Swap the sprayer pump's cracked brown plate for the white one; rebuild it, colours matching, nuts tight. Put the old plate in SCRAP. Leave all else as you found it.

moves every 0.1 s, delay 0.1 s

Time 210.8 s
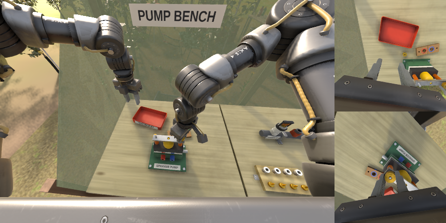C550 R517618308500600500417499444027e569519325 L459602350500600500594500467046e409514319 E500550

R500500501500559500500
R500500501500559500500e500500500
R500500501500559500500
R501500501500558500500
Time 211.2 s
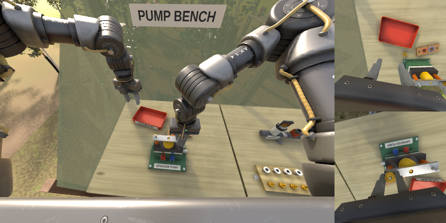C550 R517618308499600500403499524027e569519325 L459602350500600500594500467046e409514319 E500550

R501500501500559500500e501499500
R501500501500559500500
R501500501500559500500
R501500501500559500500
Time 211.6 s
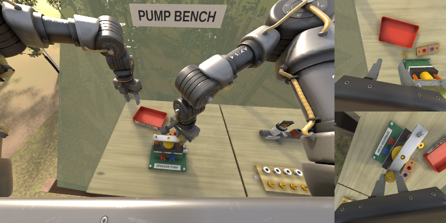C550 R517618308500600500453499588027e569520325 L459602350500600500594500467046e409514319 E500550

R501500501500559500500e500499500
R501500501500559500500
R501500500500558500500
R501500500500559500500
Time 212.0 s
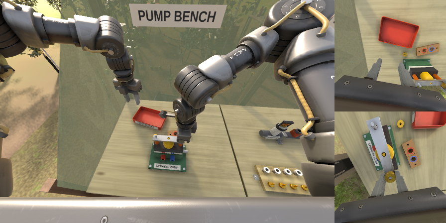C550 R517618308500600500533500594027e569520325 L459602350500600500594500467046e409514319 E500550

R501500500500547500500e499498499
R501500500500524500500
R501500500500507500500
hold
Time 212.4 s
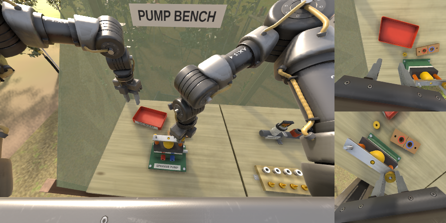C550 R517618308500600500569500572027e568520325 L459602350500600500594500467046e409514319 E500550

hold
R501500500500500500512
hold
hold
hold
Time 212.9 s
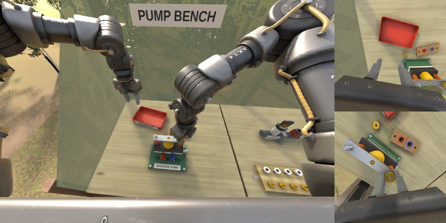C550 R517618308500600500570499572038e569520325 L459602350500600500594500467046e409514318 E500550

R500500500500496500500
R500500500500476500500
R500500499500455500500
R500499499500443500500
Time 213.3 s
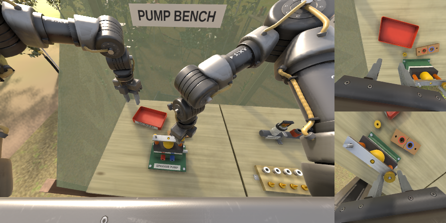C550 R517618308500600500560500580039e569520325 L459602350500600500594500467046e409514318 E500550

R500499500500442500500e500498499
R500500500500442500500
R500500500500441500500
R500500500500441500500e501498500
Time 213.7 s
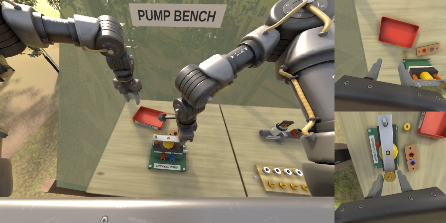C550 R517617308500600500473500596039e569520325 L459601350500600500594500467046e409514318 E500550

R500500500500441500500
R500500500500441500500
R500500499500441500500
R500500500500441500500e499497499
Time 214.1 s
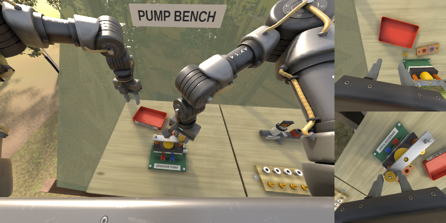C550 R517618308500600500411500545039e569520325 L459602350500600500594500467046e409514319 E500550

R500500500500441500500
R500500500500441500500
R500500499500441500500
R500500500500441500500e500499500
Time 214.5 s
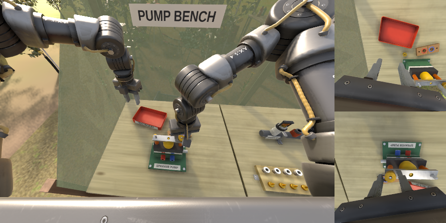C550 R517618308500600500404500473039e569519325 L459602350500600500594500467046e409514319 E500550

R500500500500441500500
R500500500500441500500e499496499
R500500499500441500500
R500499500500440500500
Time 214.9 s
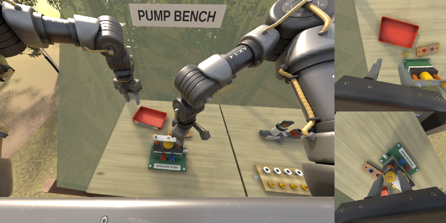C550 R517618308500600500465500406039e568518324 L459602350500600500594500467046e409514318 E500550

R500499500500442500500
R501500500500441500500e500497499
R501500500500441500500
R500500500500440500500
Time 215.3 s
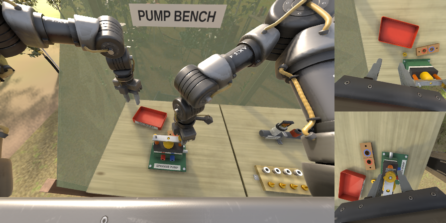C550 R518618308501600500546500411039e568518324 L459602350500600500594500467046e409514318 E500550

R499500500499441500500e500499500
R500500500499442500500
R500499500500445500500
R500500500500465500500
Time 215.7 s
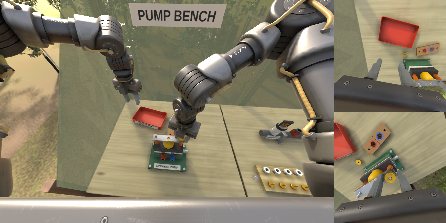C550 R517618308501600500597499475039e568518324 L459602350500600500594500467046e409514318 E500550

R500500499500486500500
hold
hold
hold
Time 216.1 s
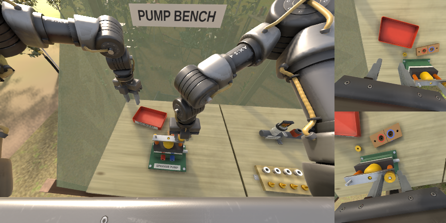C550 R517618308501600500600499496039e568518324 L459602350500600500594500467046e409514318 E500550

R500500500500500500461
hold
hold
hold
R501500500500512500500
